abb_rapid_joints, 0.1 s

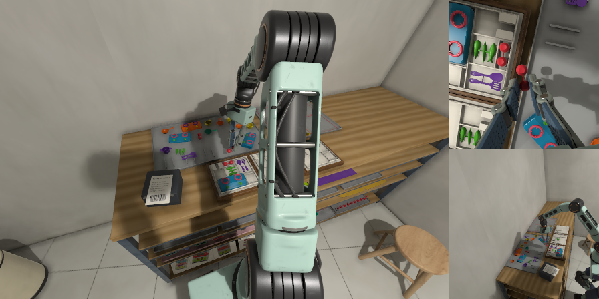R joints 21 33 5 91 6 63 43, 514 -114 77, -8 17 -98, 89 45 1, 18. Torso joints 264. Base. Camera -3 108 603, 67 -23 -70, -33 -94 0
MoveAbsJ [21.3,33.1,4.9,91.5,6.2,63.1,43.0], vmax, fine, tool0;
g_MoveTo 17.9;
Set_torso [264.0];
Set_base [0.0,0.0,0.0];

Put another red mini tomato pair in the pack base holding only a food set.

MoveAbsJ [26.9,32.8,1.5,92.0,9.2,63.1,44.4], vmax, fine, tool0;
g_MoveTo 13.2;
Set_base [-0.1,-0.2,0.0];
